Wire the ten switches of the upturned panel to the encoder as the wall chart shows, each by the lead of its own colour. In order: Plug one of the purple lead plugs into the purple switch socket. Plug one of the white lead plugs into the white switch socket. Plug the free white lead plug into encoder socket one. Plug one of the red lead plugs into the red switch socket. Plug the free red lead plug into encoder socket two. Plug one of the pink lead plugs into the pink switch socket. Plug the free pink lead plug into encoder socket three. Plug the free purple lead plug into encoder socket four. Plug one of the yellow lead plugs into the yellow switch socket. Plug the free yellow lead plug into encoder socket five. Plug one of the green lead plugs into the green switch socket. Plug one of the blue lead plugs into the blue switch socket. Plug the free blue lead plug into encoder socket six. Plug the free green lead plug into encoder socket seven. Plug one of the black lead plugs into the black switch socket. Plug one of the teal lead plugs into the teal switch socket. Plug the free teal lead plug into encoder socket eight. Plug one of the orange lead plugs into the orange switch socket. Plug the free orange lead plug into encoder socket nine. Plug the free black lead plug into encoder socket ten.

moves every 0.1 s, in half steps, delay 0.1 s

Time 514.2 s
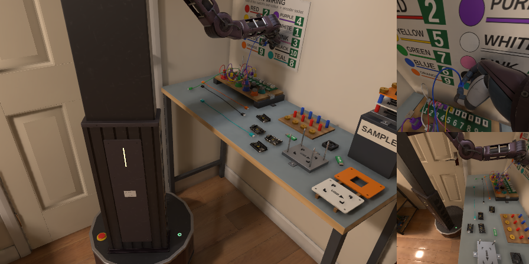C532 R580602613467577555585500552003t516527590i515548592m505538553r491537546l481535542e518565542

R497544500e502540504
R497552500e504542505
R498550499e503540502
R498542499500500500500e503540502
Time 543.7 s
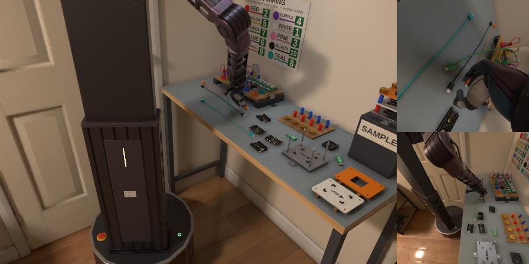C532 R549651546550586490472527592011t514522591i514556592m505537562r491534555l482533550e524553491

R514488512515554486500e410566485
R508490513509556487500
R502492514504556488500
R496494512501556488500
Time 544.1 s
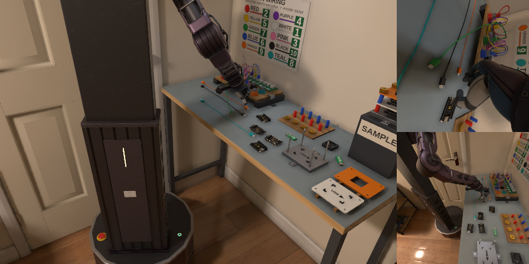C532 R553648547552583479510519598011t514522591i514556592m505537562r491534555l482533550e506566486

R493496510499556487500e430562541
R490496510498558486500e448552549
R489496512496556485500e454548558
R489496512494556484500e450548567
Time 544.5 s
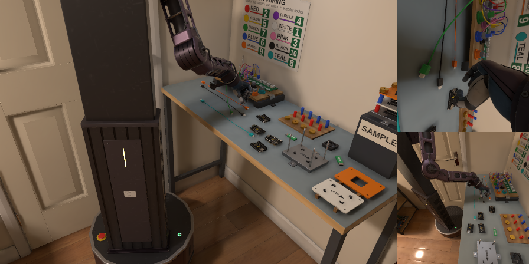C532 R553647546546579458549517586011t514522591i514556592m505537562r491534555l482533550e492577493

R485500511494556484500e451546573
R481500509495556482500e455540578
R481502509494554481500
R479502509493554483500
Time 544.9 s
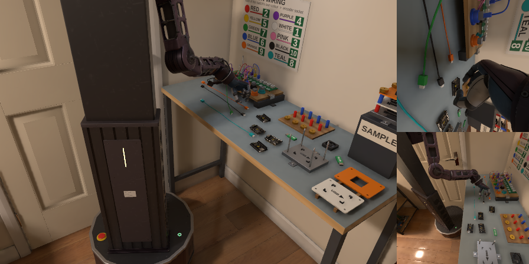C532 R550646546533573440579513560011t514522591i514556592m505537562r491534555l482533550e483586506

R476504510493554483500
R473508508494550481500e471518590
R464518506494538484500e468512573
R455528505495524489500
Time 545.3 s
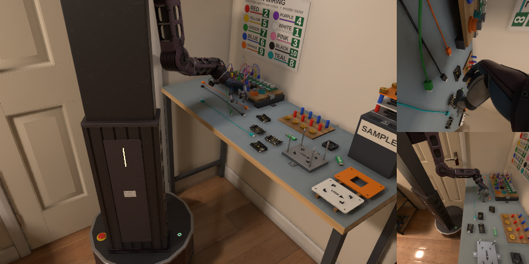C532 R546647545516567427597504525011t514522591i514556592m505537562r491534555l482533550e477590522

R463536503
R479536502
R490526503500500500500
R496510502
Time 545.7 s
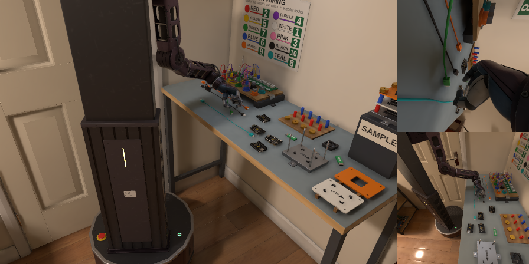C532 R539654545511564424599500515011t514522591i514556592m505537562r491534555l482533550e474591529

hold
hold
R499508509
R498516516
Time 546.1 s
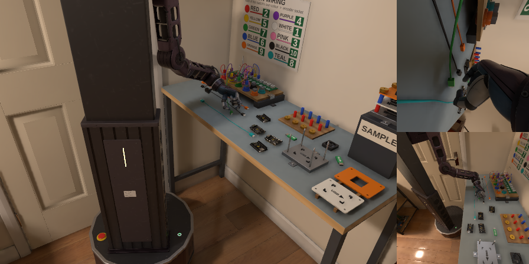C532 R539655545511564424599500514011t514522591i514556592m505537562r491534555l482533550e474591529

R501518516
R504516508
R506510502
R507504500
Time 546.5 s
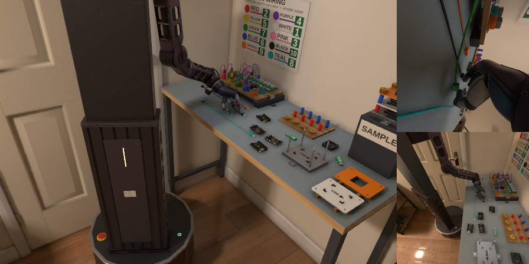C532 R539658548511564424599500514011t514522591i514556592m505537562r491534555l482533550e476591533

R507500500
R506500502
R504500501
R504498501
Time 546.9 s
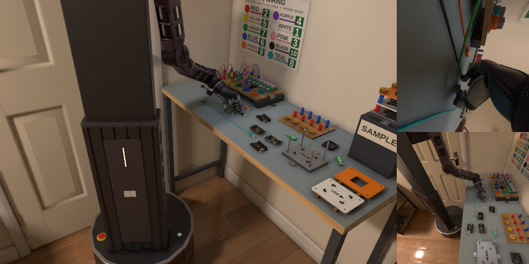C532 R541659548511564424599500514011t514522591i514556592m505537562r491534555l482533550e478591534

hold
hold
hold
R494494501
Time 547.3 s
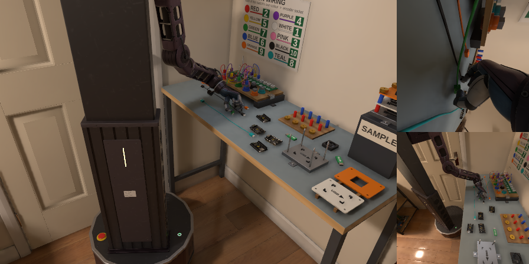C532 R542659548511564424599500514011t514522591i514556592m505537562r491534555l482533550e478591534

R487486501
R480484498
R475488494
R472494495
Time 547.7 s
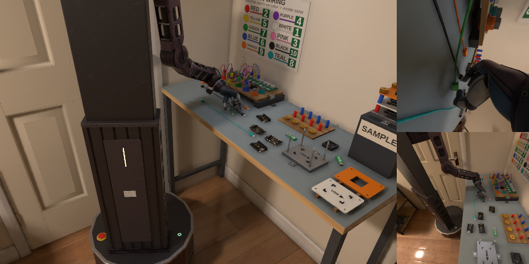C532 R540657548511565424599500514011t514522591i514556592m505537562r491534555l482533550e476591532

R473500496e489500485
R482504497
R492508497
R497508500
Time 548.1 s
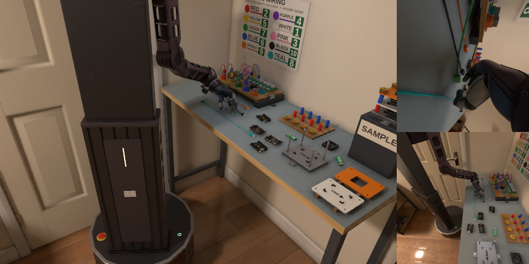C532 R535657546511564424599500515011t514522591i514556592m505537562r491534555l482533550e473591529

R499506502
R502504501
R504502501i500501500e500500507
R504502501e497500508
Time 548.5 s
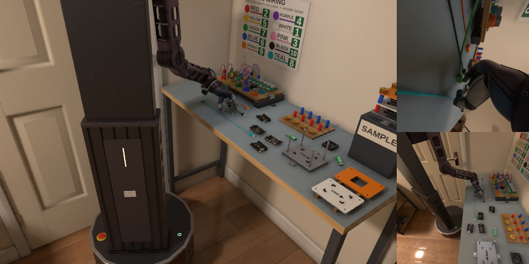C532 R535658546511564424599500514011t514522591i515555591m505537562r491534555l482533550e474591530

R504502501
Ri500502501
R503504500i500502501
R503504500i500502501
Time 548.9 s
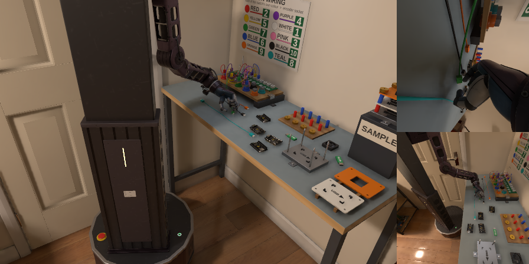C532 R536658546511564424599500514011t514522591i514556591m505537562r491534555l482533550e474591531

R503504500
R504502501i500500501
R503502500i500499500
R503502500
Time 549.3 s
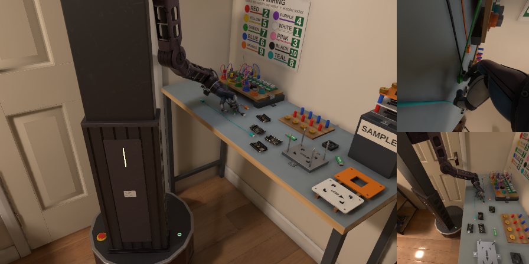C532 R537659546511564424599500514012t514522591i514558592m505537562r491534555l482533550e475591532

hold
R502502501
R502502501
R503502500
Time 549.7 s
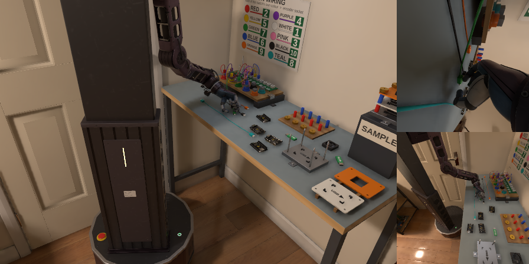C532 R538659546511564424599500514012t514522591i514557592m505537562r491534555l482533550e475591532

R503504500
hold
hold
hold
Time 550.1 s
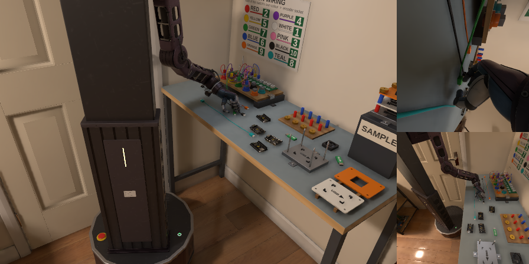C532 R539659546511564424599500514011t514522591i515555591m505537562r491534555l482533550e476591532

R499500502
R502500504
R509500504i500502501
R515502506
R513508506
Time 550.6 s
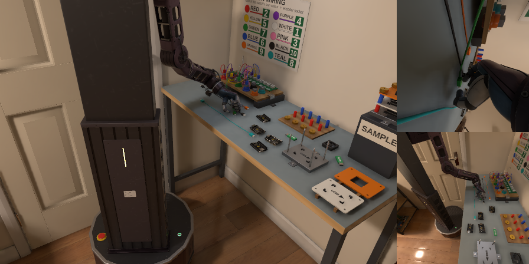C532 R540659547511564424599500514011t514522591i514556591m505537562r491534555l482533550e477591533

R508512506
R502510504i500499500
R500506500
hold
